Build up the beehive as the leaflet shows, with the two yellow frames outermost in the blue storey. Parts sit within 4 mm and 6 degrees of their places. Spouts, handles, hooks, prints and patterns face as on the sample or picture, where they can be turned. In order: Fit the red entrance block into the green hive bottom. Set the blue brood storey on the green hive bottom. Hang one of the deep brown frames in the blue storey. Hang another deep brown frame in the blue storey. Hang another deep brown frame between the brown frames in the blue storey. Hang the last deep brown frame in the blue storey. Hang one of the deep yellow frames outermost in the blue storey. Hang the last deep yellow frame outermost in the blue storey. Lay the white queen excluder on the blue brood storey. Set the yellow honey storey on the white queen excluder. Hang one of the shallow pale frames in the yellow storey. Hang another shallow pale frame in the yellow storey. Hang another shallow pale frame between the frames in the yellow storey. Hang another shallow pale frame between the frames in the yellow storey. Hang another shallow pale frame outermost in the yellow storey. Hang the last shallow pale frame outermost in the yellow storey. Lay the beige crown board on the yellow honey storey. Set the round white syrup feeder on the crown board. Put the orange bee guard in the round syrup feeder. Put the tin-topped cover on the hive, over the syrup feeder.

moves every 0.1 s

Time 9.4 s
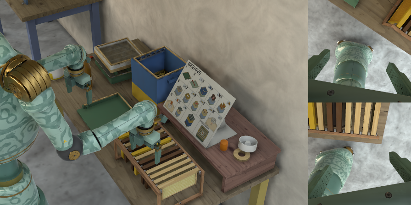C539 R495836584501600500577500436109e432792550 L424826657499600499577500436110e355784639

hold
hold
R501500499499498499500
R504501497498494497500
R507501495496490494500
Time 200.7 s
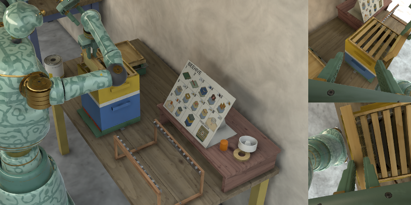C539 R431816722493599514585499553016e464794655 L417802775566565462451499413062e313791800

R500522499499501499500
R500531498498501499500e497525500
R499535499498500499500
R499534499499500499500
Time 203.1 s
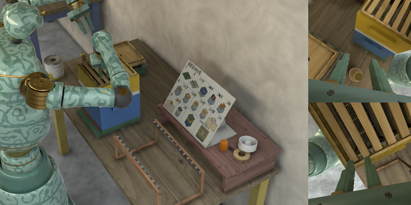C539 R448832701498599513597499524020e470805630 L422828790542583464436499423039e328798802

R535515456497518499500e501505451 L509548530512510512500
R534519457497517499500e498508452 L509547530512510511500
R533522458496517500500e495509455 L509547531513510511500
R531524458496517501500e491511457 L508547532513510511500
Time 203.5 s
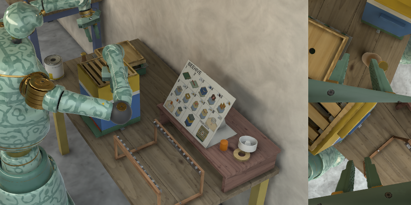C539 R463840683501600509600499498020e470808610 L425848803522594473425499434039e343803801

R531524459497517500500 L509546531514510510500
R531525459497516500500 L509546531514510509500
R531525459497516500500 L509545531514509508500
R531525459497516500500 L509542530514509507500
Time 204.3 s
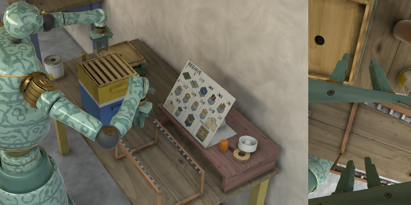C539 R487859652500600501590500456020e459813584 L431877822500600498412499452039e367811791

R507505491499504499500
hold
hold
hold
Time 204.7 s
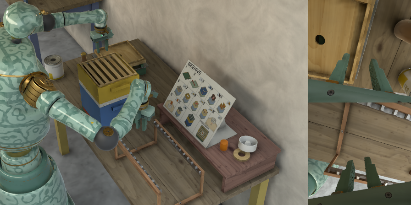C539 R489861649501600500587499451020e459813583 L431877823499600500413499452039e367811790

L500508500
L500517500500500499500
L500525500
L500528500
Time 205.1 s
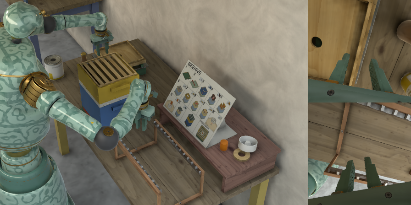C539 R489861649501600500587499452020e459813583 L431883823500600500412500452039e369814789

L500525500
L500518500
L500509500
hold
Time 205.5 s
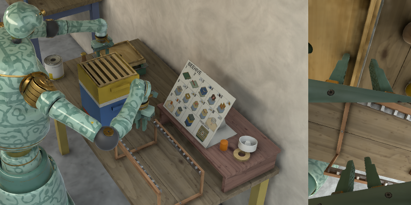C539 R489861649501600500587499452020e459813583 L431892823500600499413499452039e372817785

hold
L500499499500501500461
hold
L500499500500500500500
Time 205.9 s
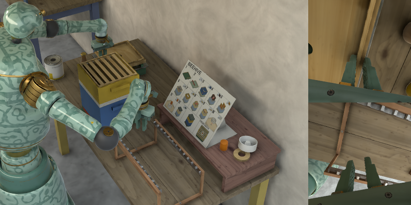C539 R489861649501600500587499452020e459813583 L431892823500600499412499452014e372817785

hold
hold
hold
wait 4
L500490499
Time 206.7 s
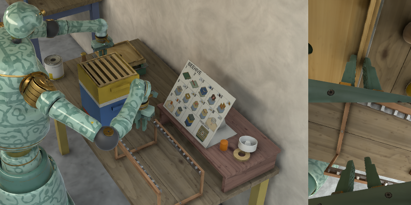C539 R489861649501600500587499452020e459813583 L431892823499600499412499452014e372817785

L499480499
L500464499e483485516
L499451498e481479518
L500444494e482477517
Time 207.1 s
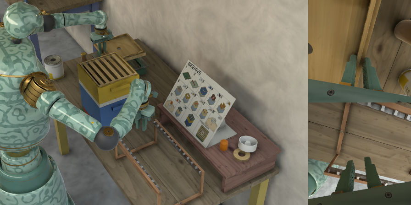C539 R489861649501600500587499452020e459814583 L431879822499600500412499452014e367812791

L500443490e484478513
L499444484e485477512
L499446478e486477510
L498452469500499499500e487479509
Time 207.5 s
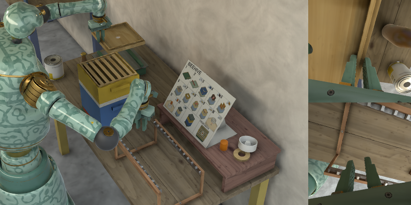C539 R489861649501600500587499452020e459814583 L431854815499600500412499452014e362803796

L498456463e489480507
L497459459e491481505
L497460457e495479504
L497462455e498477502
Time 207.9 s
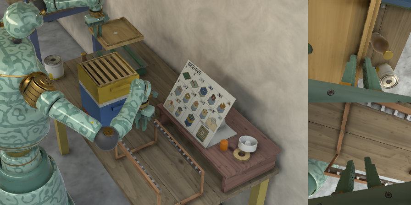C539 R489861649501600500587499452020e459814583 L430838798500600500413500451014e358794798

L497465454
L498469451500499499500
L497473448
L497479446
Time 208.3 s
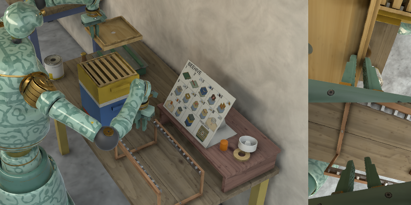C539 R489861649501600500587499452020e459814583 L429826778500600500414500450014e360785797

L497484445
L497490443500500500500
L497494443500499499500
L496497442
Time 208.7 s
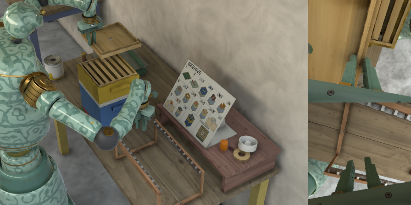C539 R489861649501600500587499452020e459814583 L427823755500600501414500449014e366779794

L496499442
L497501443499500500500
L497503443
L497506445500499499500e530497477
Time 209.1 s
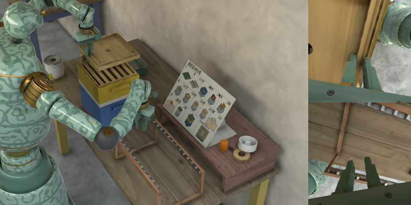C539 R489861649501600500587499452020e459814583 L426824731499600500415499448014e377774786

L497510450
L498514465
L499514482
L499509494
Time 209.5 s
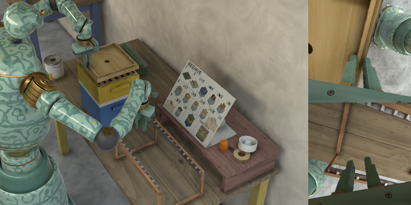C539 R489861649501600500587499452020e459814583 L425830719499600500415499448014e386776779

hold
hold
hold
L501503502499500499500
L501507503497500499500
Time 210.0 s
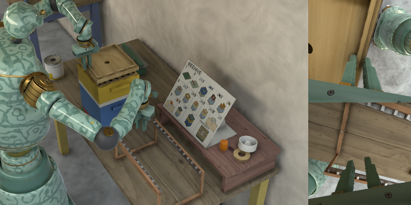C539 R489861649501600500587499452020e459814583 L426831719499600499415499448014e386778780

L501509502
L500508501499500499500
L500506499
L499504497
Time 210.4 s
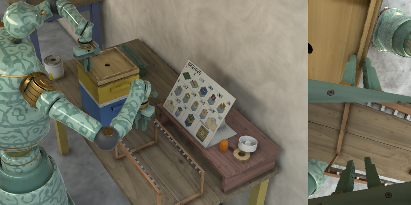C539 R489861649501600500587499452020e459814583 L426835719499600496415497448014e385782781

L499504498502500498500
L498505499503500498500
L498505499
L499504500502500499500
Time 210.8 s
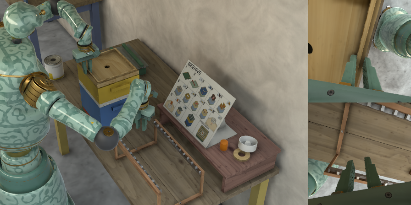C539 R489861649501600500587499452020e459814583 L425837718500600498415499448014e386783780

L499502500
hold
hold
L499500500500500500523
